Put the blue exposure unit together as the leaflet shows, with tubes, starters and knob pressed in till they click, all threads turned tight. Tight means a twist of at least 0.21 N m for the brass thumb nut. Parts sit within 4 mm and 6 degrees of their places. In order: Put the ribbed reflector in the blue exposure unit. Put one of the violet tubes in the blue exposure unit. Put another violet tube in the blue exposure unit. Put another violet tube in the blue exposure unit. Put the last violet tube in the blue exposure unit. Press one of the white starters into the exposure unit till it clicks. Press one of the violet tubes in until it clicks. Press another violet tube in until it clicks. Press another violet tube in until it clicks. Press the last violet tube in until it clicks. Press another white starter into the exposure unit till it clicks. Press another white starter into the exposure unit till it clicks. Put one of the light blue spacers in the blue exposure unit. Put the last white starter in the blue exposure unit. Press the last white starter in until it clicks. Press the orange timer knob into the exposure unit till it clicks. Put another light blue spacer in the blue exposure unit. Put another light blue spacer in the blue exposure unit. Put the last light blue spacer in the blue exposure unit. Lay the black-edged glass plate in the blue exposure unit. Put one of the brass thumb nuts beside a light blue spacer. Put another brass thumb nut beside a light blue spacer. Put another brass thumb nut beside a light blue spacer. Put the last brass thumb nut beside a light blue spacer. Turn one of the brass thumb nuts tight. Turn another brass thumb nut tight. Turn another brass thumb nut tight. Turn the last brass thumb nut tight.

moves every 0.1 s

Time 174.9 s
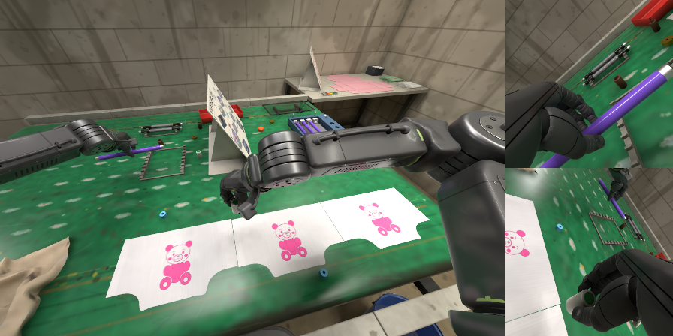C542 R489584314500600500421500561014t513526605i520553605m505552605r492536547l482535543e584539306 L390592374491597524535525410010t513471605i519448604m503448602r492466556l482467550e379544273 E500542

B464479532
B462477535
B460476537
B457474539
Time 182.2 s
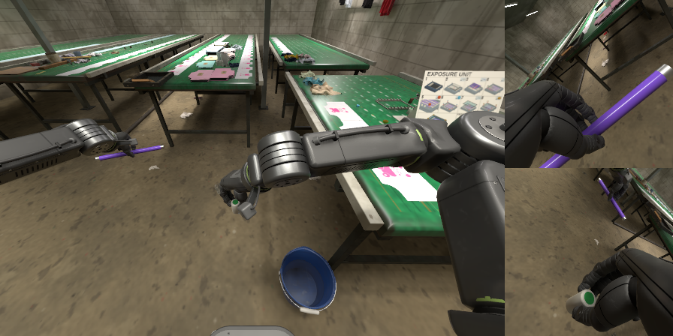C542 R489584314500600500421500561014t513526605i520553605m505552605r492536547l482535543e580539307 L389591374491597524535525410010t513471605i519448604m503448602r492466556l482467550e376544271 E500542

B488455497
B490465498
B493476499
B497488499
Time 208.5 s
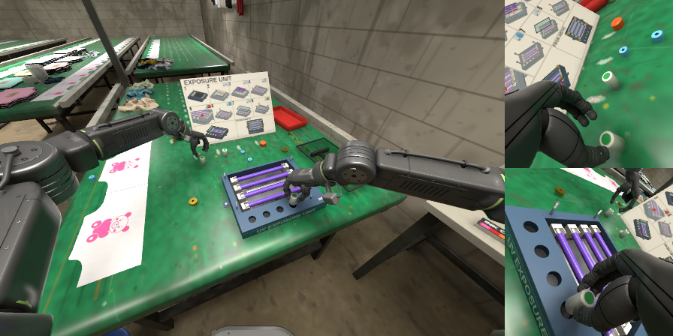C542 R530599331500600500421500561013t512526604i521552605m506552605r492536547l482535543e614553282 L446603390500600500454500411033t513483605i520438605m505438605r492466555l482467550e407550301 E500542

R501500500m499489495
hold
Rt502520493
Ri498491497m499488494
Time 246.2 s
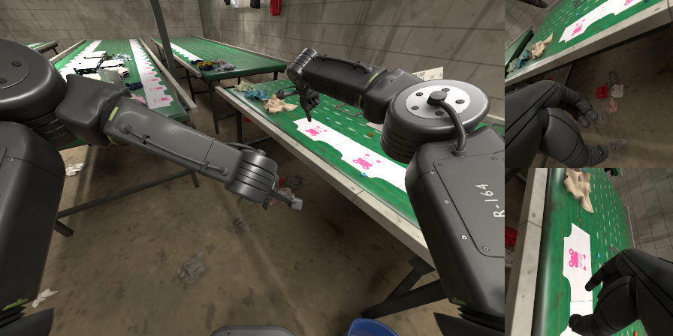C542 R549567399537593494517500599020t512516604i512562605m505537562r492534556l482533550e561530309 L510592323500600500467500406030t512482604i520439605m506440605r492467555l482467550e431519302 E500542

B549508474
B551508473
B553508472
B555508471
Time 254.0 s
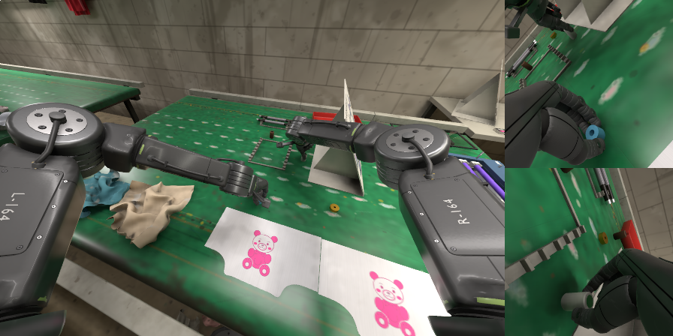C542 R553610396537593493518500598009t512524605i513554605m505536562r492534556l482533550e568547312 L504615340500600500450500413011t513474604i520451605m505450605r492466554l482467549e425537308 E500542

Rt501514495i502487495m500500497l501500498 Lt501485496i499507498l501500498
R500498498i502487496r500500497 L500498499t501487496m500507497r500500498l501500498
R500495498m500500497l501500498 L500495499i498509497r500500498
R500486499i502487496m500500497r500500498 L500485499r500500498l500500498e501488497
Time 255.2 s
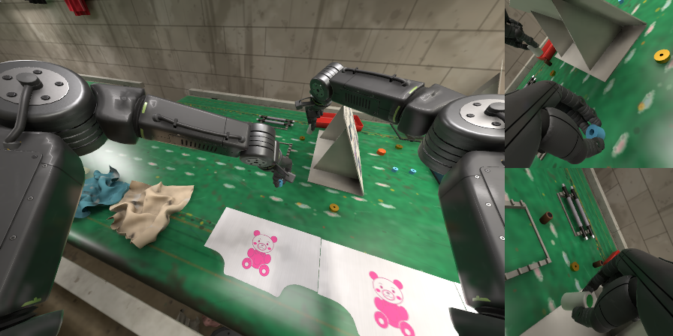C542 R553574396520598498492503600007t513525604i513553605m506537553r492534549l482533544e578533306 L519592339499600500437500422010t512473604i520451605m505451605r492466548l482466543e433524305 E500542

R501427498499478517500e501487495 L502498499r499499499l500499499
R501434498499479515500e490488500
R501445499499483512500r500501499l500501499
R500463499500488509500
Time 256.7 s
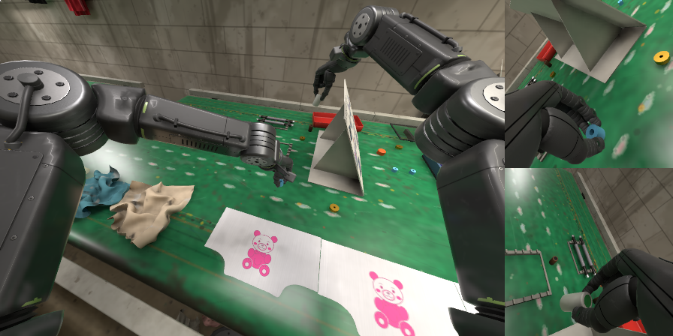C542 R553549396500600500465500594008t513525604i513553605m506538552r491536547l482535543e575528305 L519591339500600500437500423010t513473604i520451605m505451605r491464547l482465542e434524305 E500542

hold
B499500501
B495499502
B490498505
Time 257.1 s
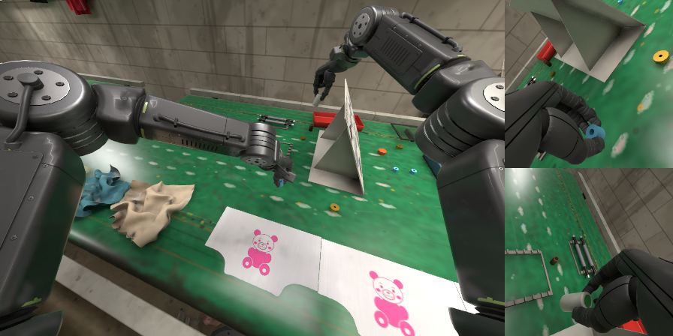C542 R553549396500600499465501594008t513525604i513553605m506538552r491536547l482535543e575528305 L519592339500600500437500423010t513473604i520451605m505451605r491464547l482465542e434524305 E500542

B485497508
B480496511
B475495514
B470494516
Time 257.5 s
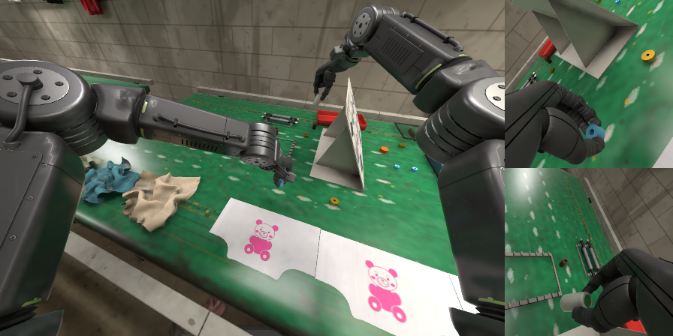C542 R553549396500600500465500594008t513525604i513553605m506538552r491536547l482535543e575528306 L519591339500600500437500423010t513473604i520451605m505451605r491464547l482465542e434524307 E500542

B465493518
B461492521
B457491524
Lt501487496 B452490526
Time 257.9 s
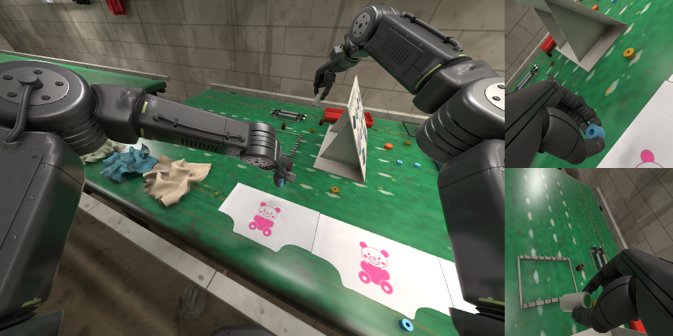C542 R553549396500600500465500594008t513525604i513553605m506538552r491536547l482535543e575528307 L519591339500600500437500423010t513473604i520451605m505451605r491464547l482465542e434524308 E500542

B448489527
B445489529
B442488531
B439487533
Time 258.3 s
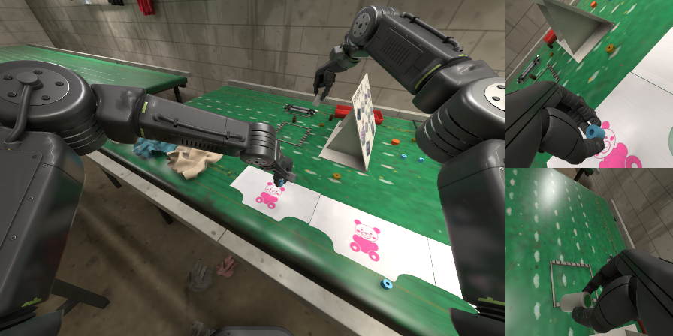C542 R553549396500600500465500594008t513525604i513553605m506538552r491536547l482535543e575528307 L519591339500600500437500423010t512473604i520451605m505451605r491464547l482465542e435524309 E500542

B437486535
B435485536
B432485537
B430485537
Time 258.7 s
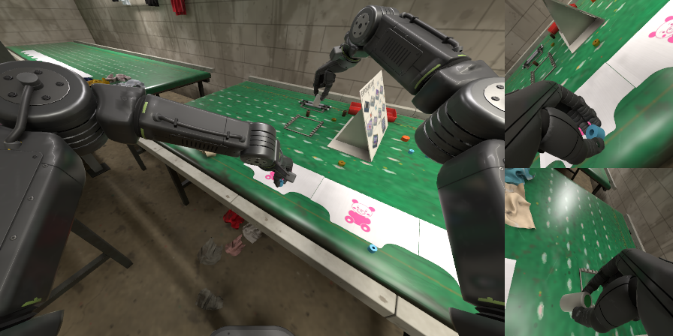C542 R553549396500600500465500594008t513525604i513553605m506538552r491536547l482535543e575528305 L519592339500600500437500423010t512473604i520451605m505451605r491464547l482465542e434524305 E500542

B430485538
B429484539
B428484539
B428484539
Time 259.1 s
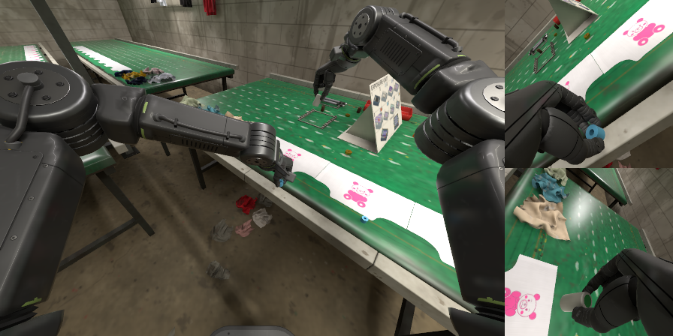C542 R553549396500600500465500594008t513525604i513553605m506538552r491536547l482535543e575528305 L519592339500600500437500423010t512473604i520451605m505451605r491464547l482465542e434524305 E500542

B428484539
B428484538
B430485538
B431485537
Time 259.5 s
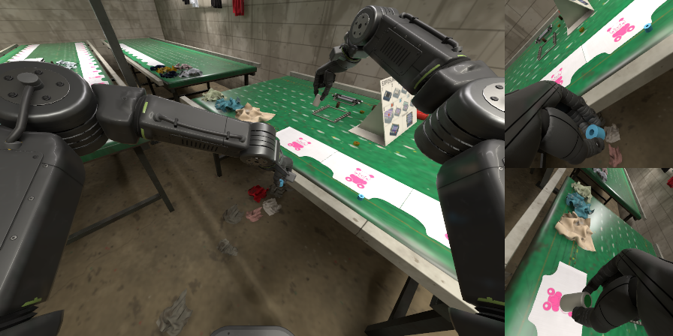C542 R553549397500600500465500594008t513525604i513553605m506538552r491536547l482535543e575528308 L519591339500600500437500423010t512473604i520451605m505451605r491464547l482465542e435524310 E500542

B433485536
R500500498 B435486535
Rt502514495 B437487534
B439487533
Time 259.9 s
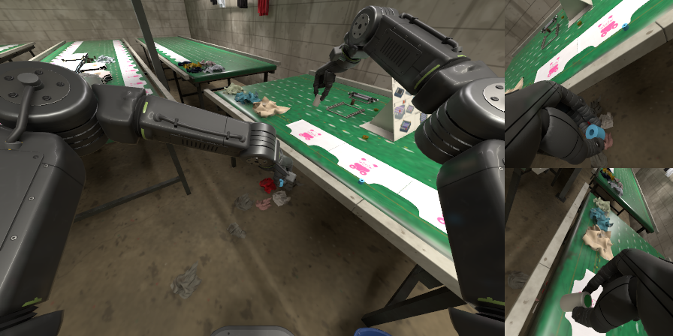C542 R553549396500600500465500594007t513525604i513553605m506538552r491536547l482535543e575528308 L519591339500600500437500423010t512473604i520451605m505451605r491464547l482465542e434524310 E500542

B443487531
Lt503486496m500506498 B446488529
B450490527
B454491525
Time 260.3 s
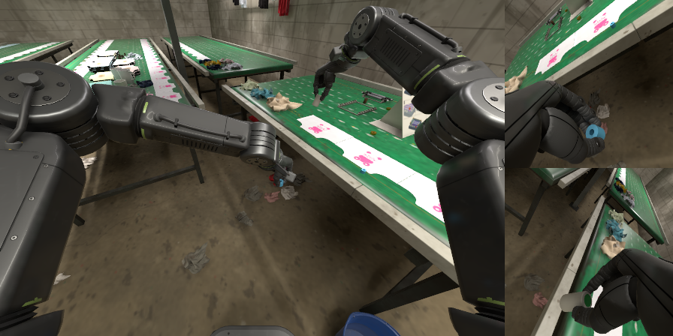C542 R553549397500600500465500594007t513526604i513553605m506538552r491536547l482535543e574528306 L519591339500600500437500423010t512473604i520451605m505451605r491464547l482465542e434524306 E500542

B458491523
B462492521
B466493518
B471494515
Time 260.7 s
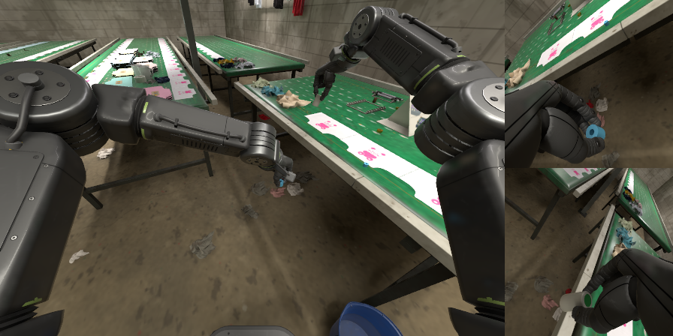C542 R553549397500600500465500594007t513526604i513553605m506538552r491536547l482535543e575528307 L519591339500600500437500423010t513473604i520451605m505451605r491464547l482465542e434524308 E500542

B476495513
B481497511
B486498508
B491498505
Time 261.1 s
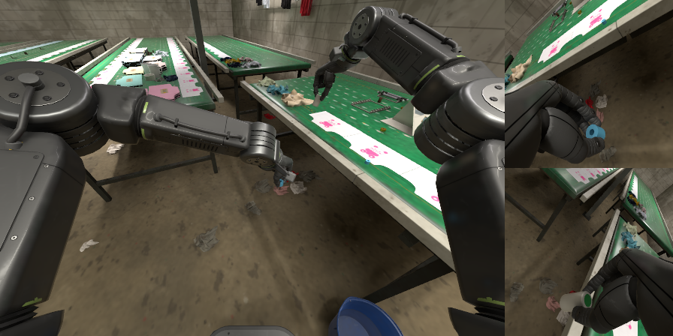C542 R553549397500600500465500594007t513526604i513553605m506538552r491536547l482535543e575528306 L519591340500600500437500423010t513473604i520451605m505451605r491464547l482465542e434524306 E500542

hold
B495499502
B488496506
B478493513
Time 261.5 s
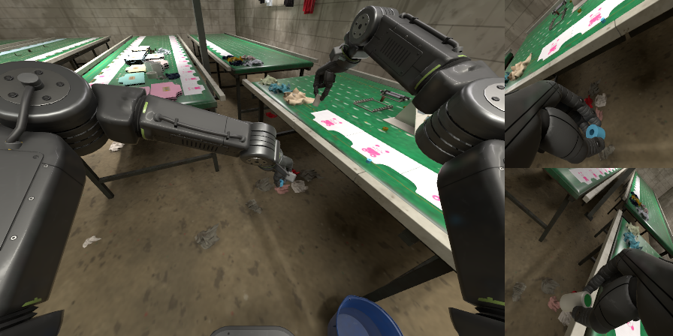C542 R553550396500600499465501594007t513526604i513553605m506538552r491536547l482535543e575528304 L519592339500600500437500423010t513473604i520451605m505451605r491464547l482465542e434524305 E500542

B469489518
B460486522
B453484526
B448482530
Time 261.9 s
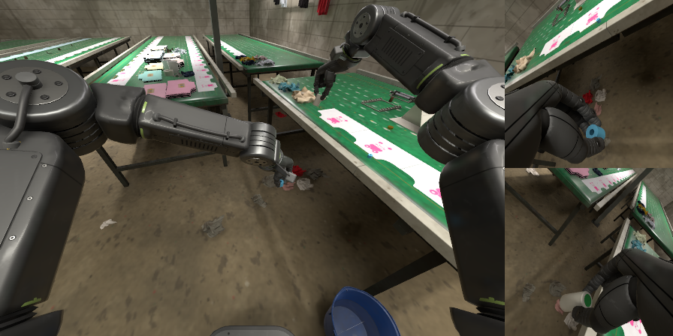C542 R553549396500600500465500594007t513526604i513553605m506538552r491536547l482535543e576528307 L519591339500600500437500423010t513473604i520451605m505451605r491464547l482465542e434524308 E500542

B443480532
Rt500513496 B439478534
B437477536
B437477537
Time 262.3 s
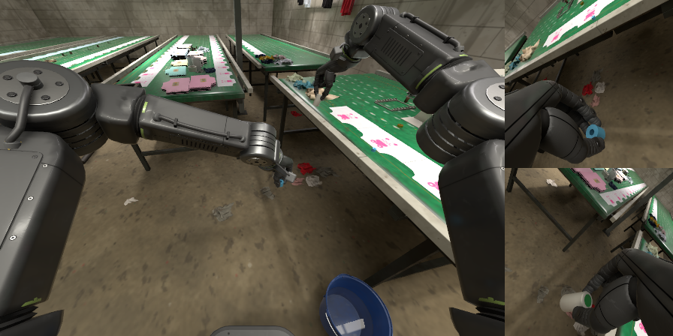C542 R553549396500600500465500594007t513525604i513553605m506538552r491536547l482535543e575528308 L519591339500600500437500423010t513473604i520451605m505451605r491464547l482465542e434524310 E500542

B438478536
B440479534
B443480532
B448481529
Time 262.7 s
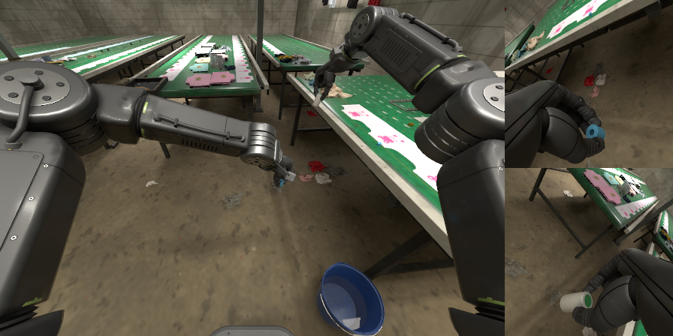C542 R553549396500600500465500594007t512525604i513553605m506538552r491536547l482535543e575528308 L519591339500600500437500423010t513473604i520451605m505451605r491464547l482465542e434524309 E500542

B454484526
B461487522
B469490518
B478492513
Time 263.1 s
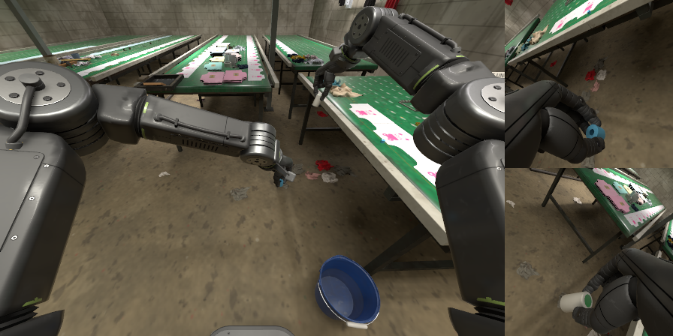C542 R553549397500600500465500594007t512525604i513553605m506538552r491536547l482535543e574528307 L519591340500600500437500423010t513473604i520451605m505451605r491464547l482465542e434524308 E500542

B488496507
hold
hold
hold
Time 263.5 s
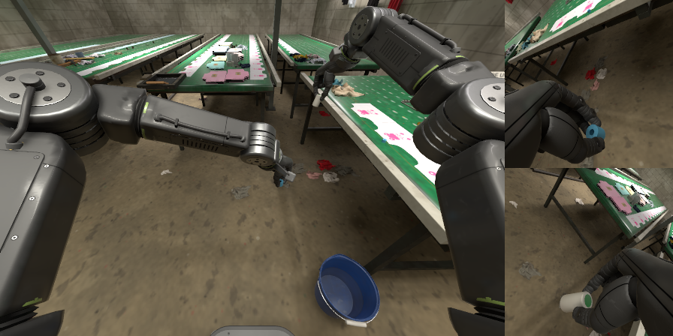C542 R553550397500600499465501594007t512525604i513553605m506538552r491536547l482535543e574528305 L519592339500600500437500423010t513473604i520451605m505451605r491464547l482465542e434524305 E500542

hold
hold
hold
hold
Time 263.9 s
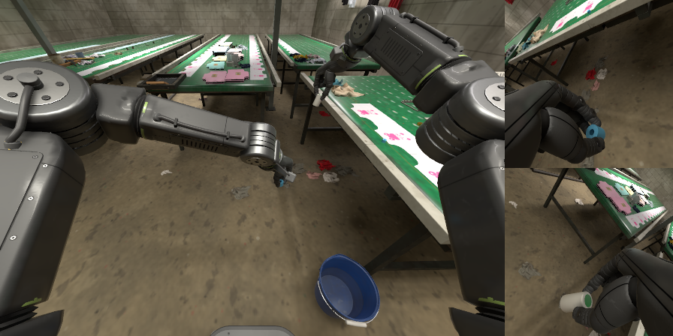C542 R553549396500600500465500594007t512525604i513553605m506538552r491536547l482535543e575528305 L519591339500600500437500423010t513473604i520451605m505451605r491464547l482465542e434524305 E500542

hold
B500498500
Rt502513496 B498492500
B495481501
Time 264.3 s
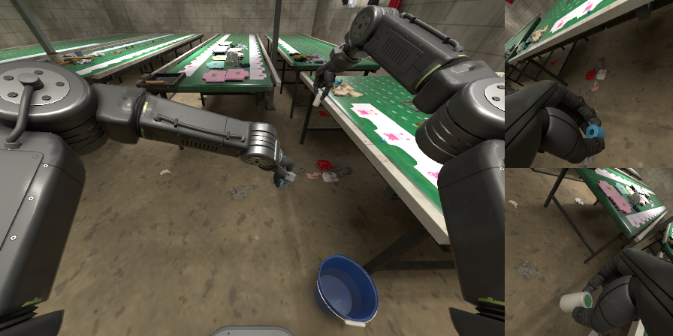C542 R554549396500600499465501594007t513525604i513553605m506538552r491536547l482535543e575528305 L520592339500600500437500423010t513473604i520451605m505451605r491464547l482465542e434524305 E500542

B492469501
B490459502
B488450502
B487444502
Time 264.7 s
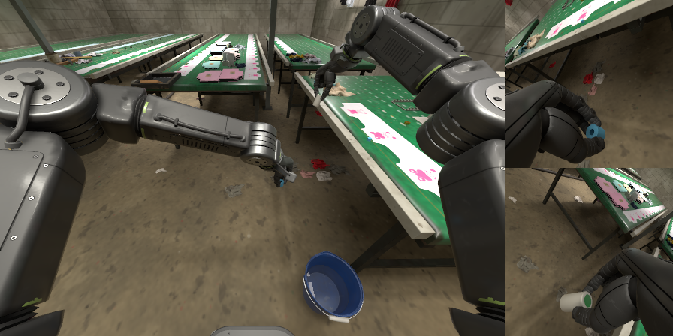C542 R554549396500600500465500594007t513525604i513553605m506538552r491536547l482535543e572528306 L520591339500600500437500423010t513473604i520451605m505451605r491464547l482465542e431524306 E500542

B486441502
B485439502
B485439502
B486441502
